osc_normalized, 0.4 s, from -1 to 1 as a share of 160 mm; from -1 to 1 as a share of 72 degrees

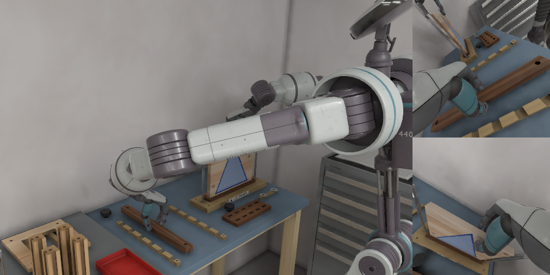R 663 -117 261, -5 4 -100, 100 -2 -5, 34, tips 21 31 153, 30 85 154, 6 85 154. L 652 359 36, 2 0 -100, 1 100 0, 30, tips 21 -33 153, 29 -83 154, 6 -84 154. Base. Camera -467 1262 894, 65 -68 -33, -72 -70 3

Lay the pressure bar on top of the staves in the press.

[-0.031, -0.004, 0.164, 0.000, 0.000, 0.000, 0.42, 0.000, 0.000, 0.000, 0.000, 0.000, 0.000, 0.000, 0.000, 0.000, -0.035, -0.061, 0.452, -0.001, 0.007, 0.054, 0.74, -0.006, 0.032, 0.019, -0.002, -0.030, 0.013, -0.002, -0.010, 0.005, 0.000, 0.000, 0.000]
